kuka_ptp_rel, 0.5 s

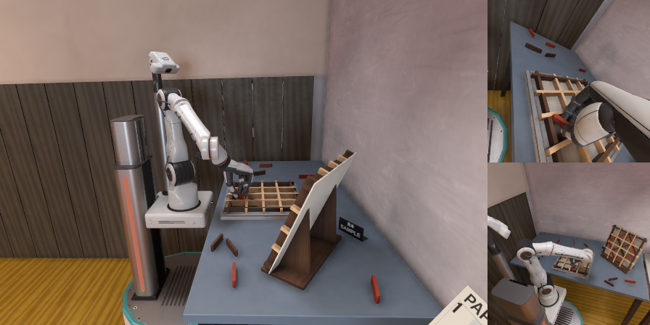R joints 52 -14 134 19 86 -141, 353 -135 56, 7 5 -100, 70 71 8, 5, tips 21 54 176, 33 80 178, 9 80 177, -15 61 80, -31 59 72. Torso joints 350. Base. Camera 428 -1278 554, -4 96 -29, 100 3 -3

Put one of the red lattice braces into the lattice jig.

PTP_REL {A1 0.00, A2 0.00, A3 -0.10, A4 -0.05, A5 0.09, A6 0.04}
GRIP(10.5)
SET_thumb({thumb_x -2.3, thumb_y -21.1, thumb_z 6.5})
SET_index({index_x 1.0, index_y 11.3, index_z 3.1})
SET_middle({middle_x 0.8, middle_y 11.5, middle_z 4.3})
SET_little({little_x -1.7, little_y 0.0, little_z 0.1})
